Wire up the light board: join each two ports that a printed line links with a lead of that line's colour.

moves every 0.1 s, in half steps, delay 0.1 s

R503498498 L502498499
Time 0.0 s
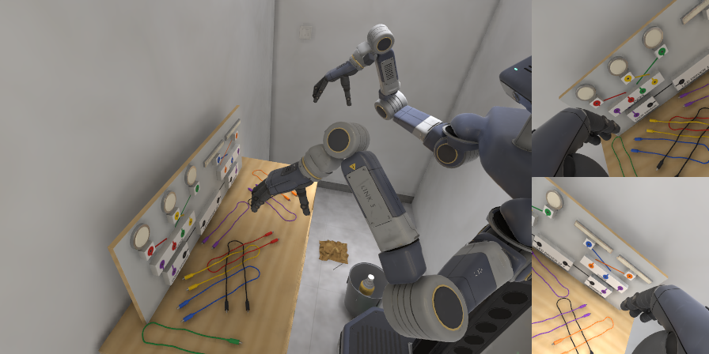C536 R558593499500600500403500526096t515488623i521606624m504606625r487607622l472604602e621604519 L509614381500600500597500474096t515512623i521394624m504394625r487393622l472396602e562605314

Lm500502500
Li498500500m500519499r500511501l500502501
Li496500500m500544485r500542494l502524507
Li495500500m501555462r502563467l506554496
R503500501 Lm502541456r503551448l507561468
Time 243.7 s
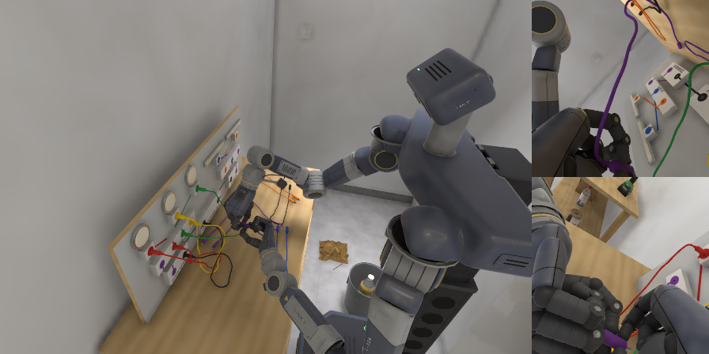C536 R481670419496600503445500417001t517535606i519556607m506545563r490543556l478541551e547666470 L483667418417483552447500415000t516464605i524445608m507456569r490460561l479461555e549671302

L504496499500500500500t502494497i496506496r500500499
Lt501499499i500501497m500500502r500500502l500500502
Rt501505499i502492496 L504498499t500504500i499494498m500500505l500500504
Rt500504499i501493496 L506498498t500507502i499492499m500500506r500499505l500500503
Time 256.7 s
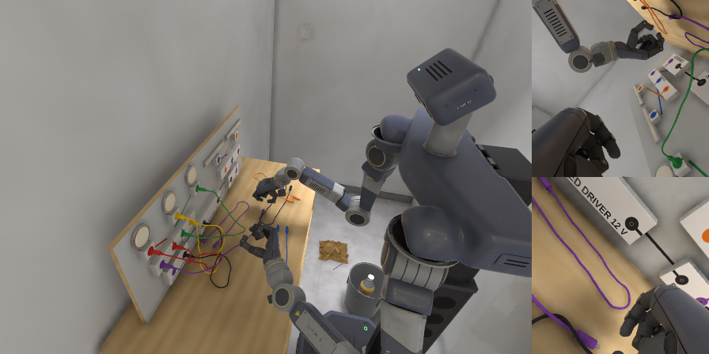C536 R502705489504599513403500526007t517531606i518563607m506543574r490541566l479540559e592688458 L485660404415481550450500414011t518472607i517435608m506457574r490460566l479461559e557664291

R523506523500522500500t500501499i500498499
R519520521500518500500t500499500i500500501
R517534517501514502500t500499501
R511542509500508500500t500499501
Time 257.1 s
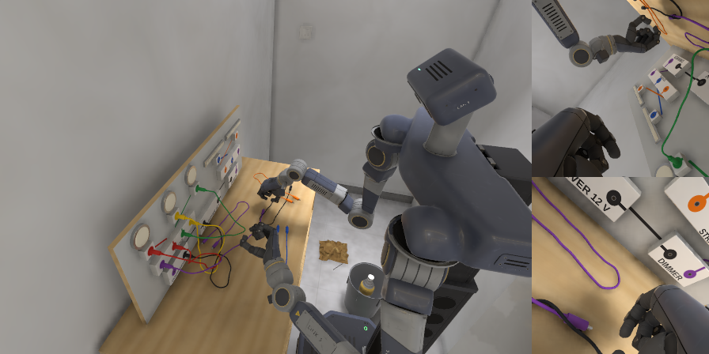C536 R506710494505599512409500541006t517531606i518562608m506543574r490541566l479540559e595688453 L485660404415481550450500414011t518472607i517435608m506457574r490460566l479461559e557664291

R505542504500504500500
R503534501
R502528499t500504500i500495500
R502518499t500505500
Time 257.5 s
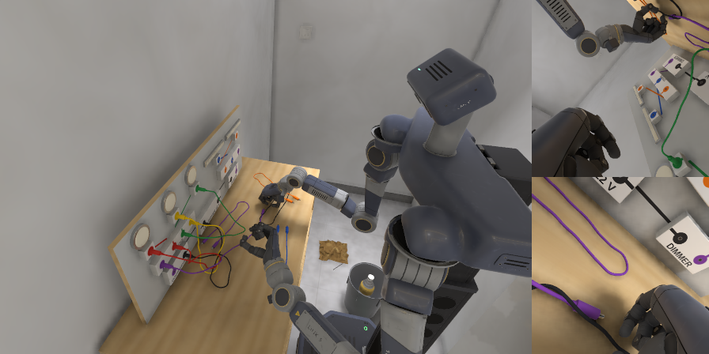C536 R507717495506599512410500543007t517531607i518563608m506543574r490541566l479540559e596689450 L485660404415481550450500414011t518472607i517435608m506457574r490460566l479461559e557664291

R502510499i501494500
Ri500495500
Ri500495500
Rt500501499i500495500
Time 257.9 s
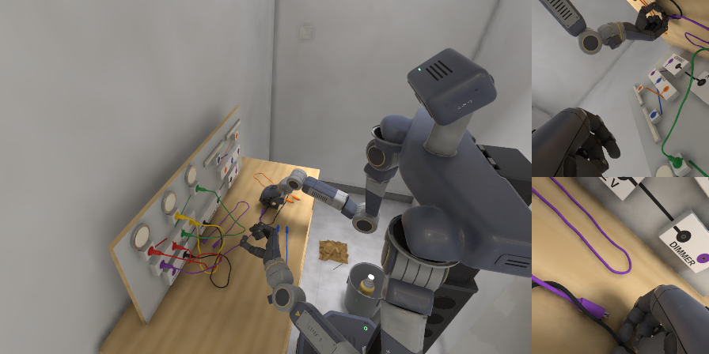C536 R507719495505599512410499543000t517536607i519555607m506543574r490541566l479540559e597689449 L485660404415481550450500414011t518472607i517435608m506457574r490460566l479461559e557664291

Rt500502500
Rt500503500i500496500
Rt500504500
Rt500505500i500496500
Ri501496499
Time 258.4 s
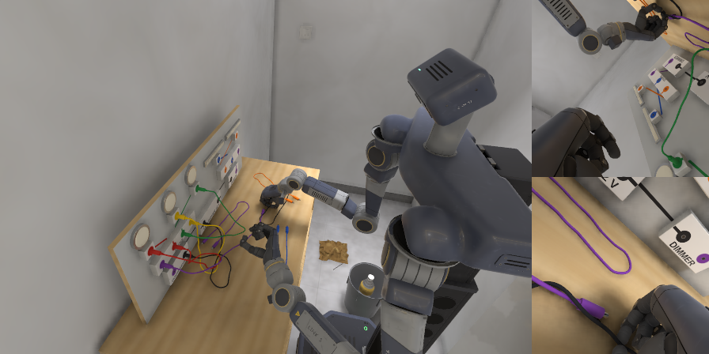C536 R507718495505599512410499543000t517538607i519553608m506543574r490541566l479540559e597689449 L485660404415481550450500414011t518472607i517435608m506457574r490460566l479461559e557664291

R501500502t501502498i501498499
R497492502t501505496i501495497m500500498r500500498l500500499
R485482506500494500500t501508494i501492495m500500497r500500497l501500497
R474474508500488500500t501509495m500500497
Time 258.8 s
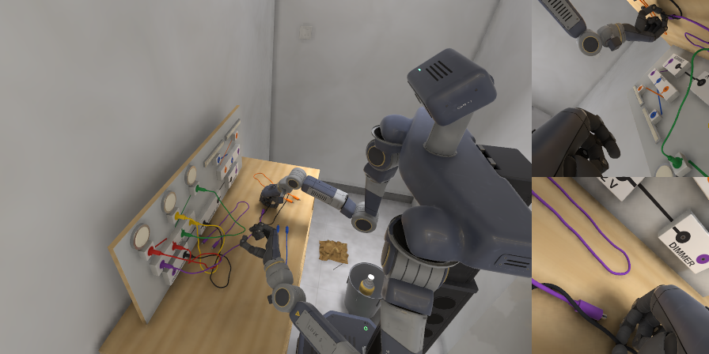C536 R506718495505599512409500542000t517538607i519553608m506543573r490541565l478540559e596689450 L485660404415481550450500414011t518472607i517435608m506457574r490460566l479461559e557664291

R461480515500484500500t501506497i501495498m500500497r500500497
R454494518500480500500t501504499i501497499m500500497r500500497l500500498
R455508516500482500500m500500497l500500498
R465516512500488500500m500500497r500500497l500500498
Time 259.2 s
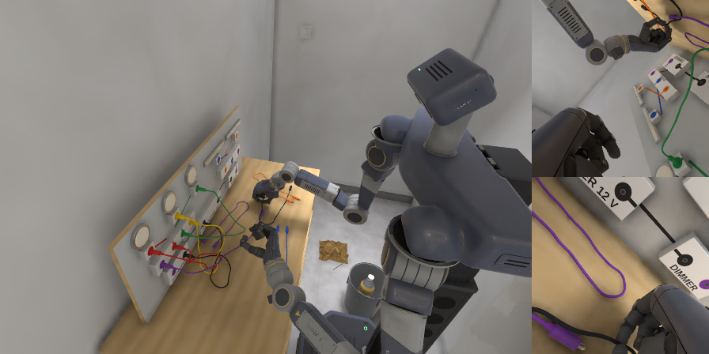C536 R496716499504599513404500529000t517538607i520552608m507543568r490540561l479540555e589687462 L485660404415481550450500414011t518472607i517435608m506457574r490460566l479461559e557664291

R479516508501494502500t501504498m500500497r500501498l500501498
R490512502m500501498
Rl500501499
R500500500r499501499
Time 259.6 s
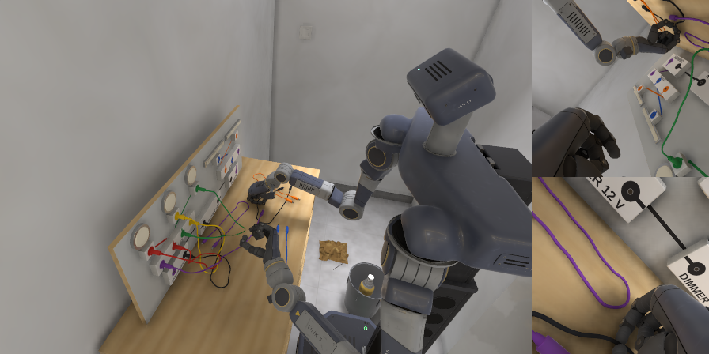C536 R492718500504599513404500526000t517538607i520552608m507544566r490541559l479541553e587686464 L485660404415481550450500414011t518472607i517435608m506457574r490460566l479461559e557664291

hold
hold
R502500499500498500500
Rt500500499i499501499m500500502r500500502l501499501
R502498499t500493500i499510500m500499506r500500504l500500503
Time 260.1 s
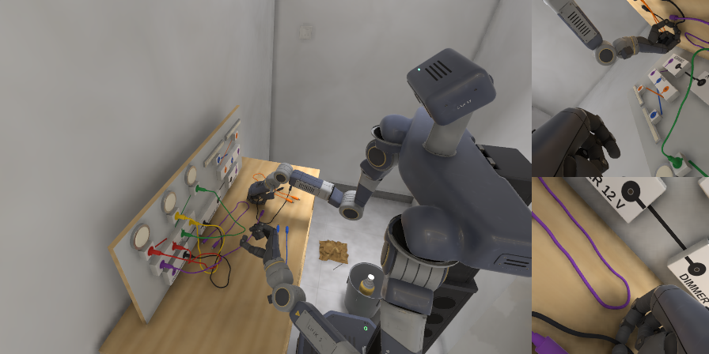C536 R492718500503599513403500526000t517538607i520552608m507544566r490542558l478541553e587686464 L485660404415481550450500414011t518472607i517435608m506457574r490460566l479461559e557664291

R503496501t500488500i498515500m500499508r500499503l500499505
Rt500487501i498514500r500497504
R503494501t500492501r500499505
R502492499t500497500i499503500r500499503l501500502
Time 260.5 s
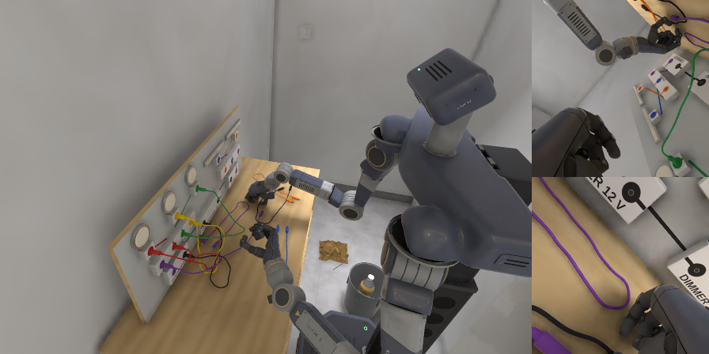C536 R492718500504599513403500526014t517526607i517567608m507543573r490540563l478540558e587686464 L485660404415481550450500414011t518472607i517435608m506457574r490460566l479461559e557664291

R502490499t500502499i500499500r500501502l501499502
R502486499t500504498i500497499l501499501
R502480499t500503499i500497500
R504468495i500498499e497496514
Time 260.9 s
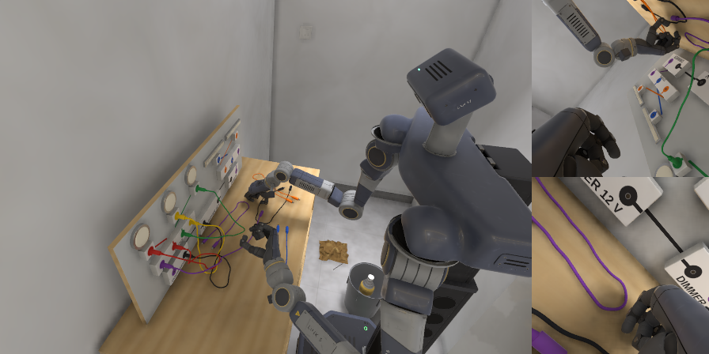C536 R492716500503599513403500526012t517527606i517567607m507543574r490540566l479539560e586686464 L485660404415481550450500414011t518472607i517435608m506457574r490460566l479461559e557664291

R509460489500498500500i500499501
R517458476500494500500i500498500
R523462462500490500500i500500501
R526470457500490500500
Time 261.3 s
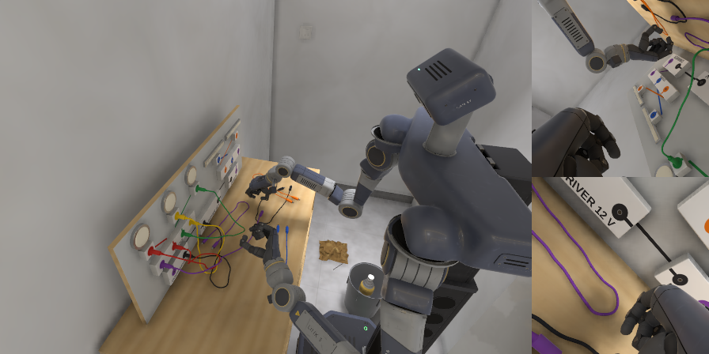C536 R494707496503599514403500523011t517528606i517565608m507543574r490540566l479539559e588686464 L485660404415481550450500414011t518472607i517435608m506457574r490460566l479461559e557664291

R526478457499490498500
R520486466499492498500
R512492479
R506496491500498500500
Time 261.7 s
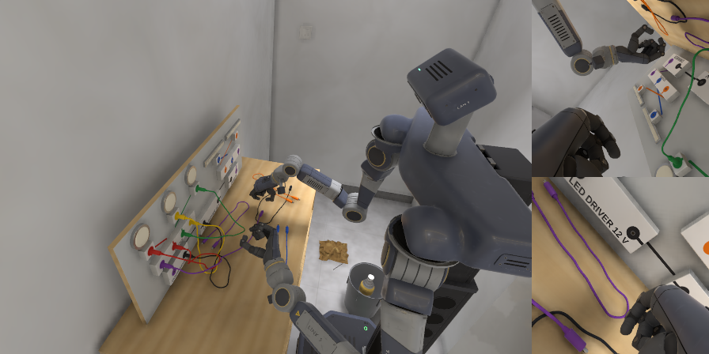C536 R499703488502599514401500516011t517528606i517566608m507543574r490540566l479539559e590687461 L485660404415481550450500414011t518472607i517435608m506457574r490460566l479461559e557664291

hold
R503500501
hold
R503500501
R504504502500504500500
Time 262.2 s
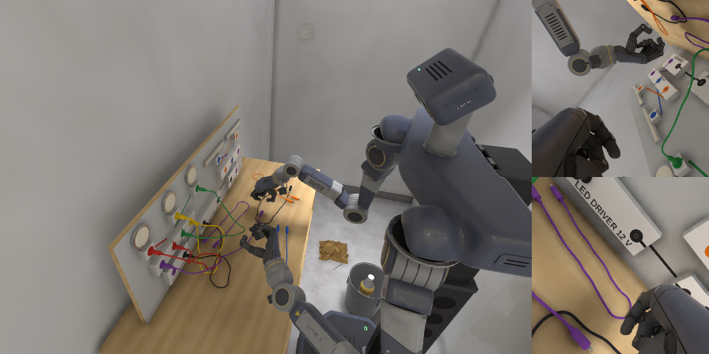C536 R499703487502599514401500516011t517528606i517566608m507543574r490540566l479539559e590687460 L485660404415481550450500414011t518472607i517435608m506457574r490460566l479461559e557664291

R506506505500510500500
R507508510500514500500
R509510513500516500500
R509526513500516500500
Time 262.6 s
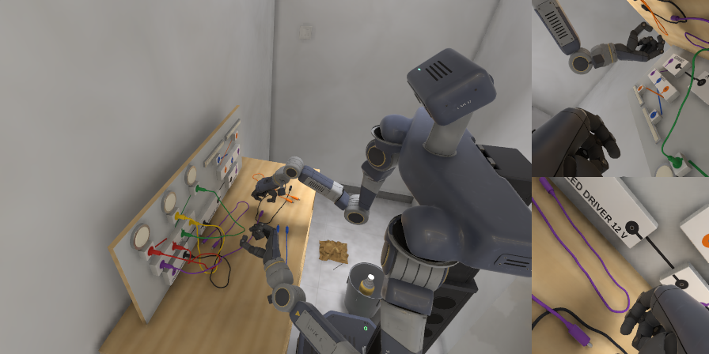C536 R500705489504599513403500523011t517528606i517566608m507543574r490540566l479539559e591687459 L485660404415481550450500414011t518472607i517435608m506457574r490460566l479461559e557664291

R507542510501514502500
R505546504501510502500
R504542502
R501534502
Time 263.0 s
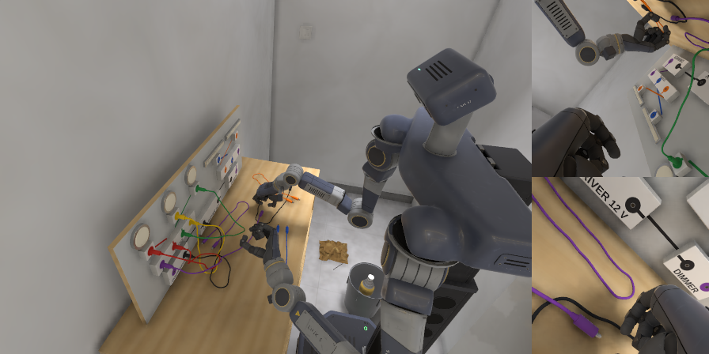C536 R501713491504599513405500532011t517528606i517566608m507543574r490540566l479539559e594688455 L485660404415481550450500414011t518472607i517435608m506457574r490460566l479461559e557664291

R503528501
R503518501
R502508499
R497504492
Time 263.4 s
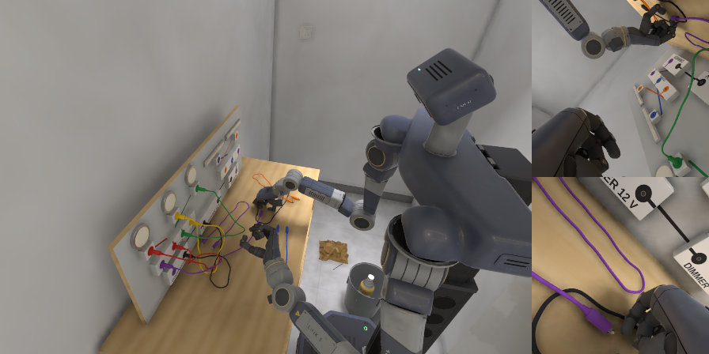C536 R501719491504599513405500532011t517528606i518565608m507543574r490540566l479539559e595688453 L485660404415481550450500414011t518472607i517435608m506457574r490460566l479461559e557664291

R494504485
R491504480
R490504478
R491504480
